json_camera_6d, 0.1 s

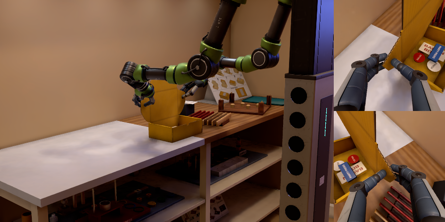R 87 -86 2242, -74 66 14, -23 -44 87, 8, tips 0 -15 146, 12 10 147, -12 11 147. L -112 -35 2016, -10 49 86, 97 26 -3, 7, tips 0 12 146, 12 -12 147, -12 -13 147. Base. Camera 563, -1 -98 -21
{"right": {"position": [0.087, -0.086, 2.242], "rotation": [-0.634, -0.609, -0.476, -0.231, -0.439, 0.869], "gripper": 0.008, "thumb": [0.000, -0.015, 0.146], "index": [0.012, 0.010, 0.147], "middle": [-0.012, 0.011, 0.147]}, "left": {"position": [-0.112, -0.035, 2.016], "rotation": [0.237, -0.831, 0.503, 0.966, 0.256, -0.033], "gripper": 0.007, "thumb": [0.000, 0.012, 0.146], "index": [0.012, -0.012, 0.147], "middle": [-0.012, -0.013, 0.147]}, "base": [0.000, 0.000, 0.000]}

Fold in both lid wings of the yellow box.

{"right": {"position": [0.087, -0.086, 2.242], "rotation": [-0.633, -0.610, -0.477, -0.232, -0.438, 0.869], "gripper": 0.007, "thumb": [0.000, -0.016, 0.146], "index": [0.012, 0.004, 0.147], "middle": [-0.012, 0.011, 0.147]}, "left": {"position": [-0.112, -0.035, 2.016], "rotation": [0.237, -0.831, 0.503, 0.966, 0.256, -0.033], "gripper": 0.004, "thumb": [0.000, 0.011, 0.146], "index": [0.012, -0.007, 0.147], "middle": [-0.012, -0.013, 0.147]}, "base": [0.000, 0.000, 0.000]}
